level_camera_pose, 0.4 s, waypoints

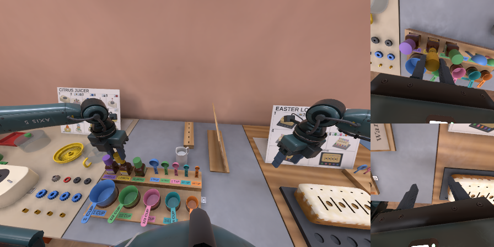R 363 383 269, 0 100 -1, 98 0 21, 71. L -266 401 308, 0 100 -1, 100 0 -10, 30. Base. Head 5 38. Camera 567, 0 61 79, 100 0 0
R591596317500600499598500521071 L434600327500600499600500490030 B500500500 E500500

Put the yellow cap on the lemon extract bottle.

L434602329499600500600501490000
